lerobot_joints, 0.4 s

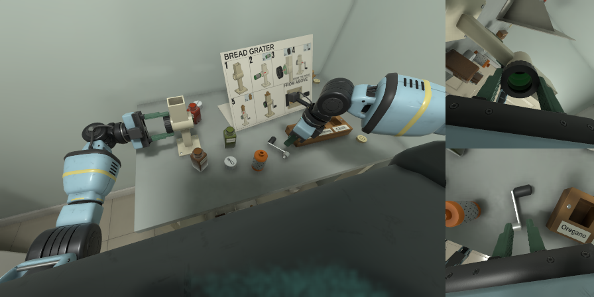R joints 91 75 -87 117 79 -67 7, 430 -357 79, 21 13 -97, 58 -82 1, 24. L joints 55 5 -11 60 -80 84 -143, 569 40 135, -1 -100 0, 49 0 87, 58. Torso joints 481. Base. Camera 130 -21 535, 58 -17 -80, -28 -96 0
{"right_j1.pos": 90.7, "right_j2.pos": 75.1, "right_j3.pos": -87.4, "right_j4.pos": 116.7, "right_j5.pos": 78.5, "right_j6.pos": -67.0, "right_j7.pos": 7.4, "right_grip.pos": 22, "left_j1.pos": 54.8, "left_j2.pos": 5.4, "left_j3.pos": -10.7, "left_j4.pos": 60.0, "left_j5.pos": -79.9, "left_j6.pos": 83.9, "left_j7.pos": -142.6, "left_grip.pos": 53, "t1.pos": 481.5, "forward.pos": 0.0, "left.pos": 0.0, "turn_left.pos": 0.0}

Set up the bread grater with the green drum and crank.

{"right_j1.pos": 90.8, "right_j2.pos": 75.1, "right_j3.pos": -87.4, "right_j4.pos": 116.6, "right_j5.pos": 78.6, "right_j6.pos": -67.1, "right_j7.pos": 7.4, "right_grip.pos": 22, "left_j1.pos": 54.7, "left_j2.pos": 4.5, "left_j3.pos": -8.8, "left_j4.pos": 59.7, "left_j5.pos": -81.7, "left_j6.pos": 85.1, "left_j7.pos": -164.3, "left_grip.pos": 43, "t1.pos": 481.3, "forward.pos": 0.1, "left.pos": 0.1, "turn_left.pos": 0.0}
